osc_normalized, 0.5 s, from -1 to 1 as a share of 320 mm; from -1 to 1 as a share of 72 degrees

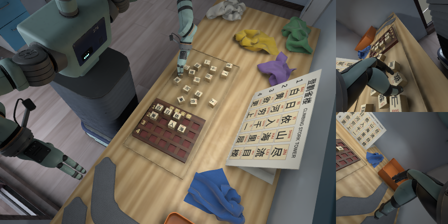R 419 -424 1084, 0 0 -100, 100 -1 0, 81, tips 13 -10 103, 18 89 104, 3 90 105. L 440 212 803, 0 0 -100, -33 94 0, 23, tips 13 -14 104, 12 -64 105, 6 -37 62. Base. Camera 710 -408 1580, -24 42 -87, 88 48 -1

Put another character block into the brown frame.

[0.000, 0.000, 0.000, 0.000, 0.000, 0.000, -1.00, 0.000, 0.000, 0.000, 0.000, 0.000, 0.000, 0.000, 0.000, 0.000, -0.001, -0.003, -0.017, 0.000, 0.000, 0.000, 0.43, 0.000, 0.000, 0.000, 0.000, 0.000, 0.000, 0.000, 0.000, 0.000, 0.000, 0.000, 0.000]
